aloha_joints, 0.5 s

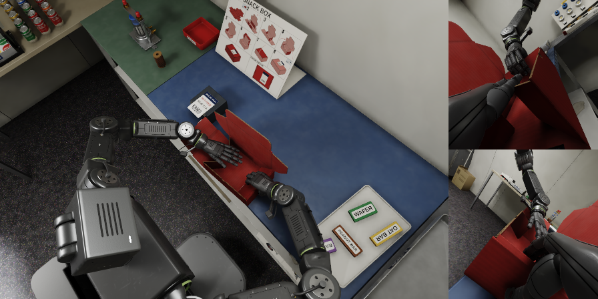R joints 74 34 -102 91 130 -35 -68, 455 4 896, -7 27 -96, -6 96 28, 44, tips 13 12 105, 17 68 105, 3 69 105, -10 67 102, -23 68 91. L joints 32 63 -62 100 129 -32 -78, 445 175 863, 10 -41 -90, -38 83 -42, 25, tips 47 -87 63, 22 -120 81, 4 -129 86, -15 -122 82, -34 -103 72. Torso joints 765. Base. Camera 234 -277 1979, 20 40 -90, 75 -65 -12
[0.557, 1.092, -1.075, 1.745, 2.258, -0.553, -1.358, 0.31, 0.047, -0.087, 0.063, 0.022, -0.120, 0.081, 0.004, -0.129, 0.086, -0.015, -0.122, 0.082, -0.034, -0.103, 0.072, 1.292, 0.593, -1.777, 1.588, 2.260, -0.615, -1.191, 0.55, 0.013, 0.012, 0.105, 0.017, 0.068, 0.105, 0.003, 0.069, 0.105, -0.010, 0.067, 0.102, -0.023, 0.068, 0.091, 0.765, 0.000, 0.000, 0.000]

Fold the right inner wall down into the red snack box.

[0.543, 1.081, -1.068, 1.723, 2.273, -0.563, -1.381, 0.34, 0.049, -0.085, 0.064, 0.022, -0.120, 0.081, 0.004, -0.129, 0.086, -0.015, -0.121, 0.082, -0.035, -0.103, 0.072, 1.363, 0.487, -1.873, 1.472, 2.215, -0.747, -1.061, 0.31, 0.013, 0.024, 0.103, 0.017, 0.059, 0.104, 0.003, 0.060, 0.104, -0.010, 0.066, 0.102, -0.023, 0.059, 0.091, 0.764, 0.000, 0.000, 0.000]
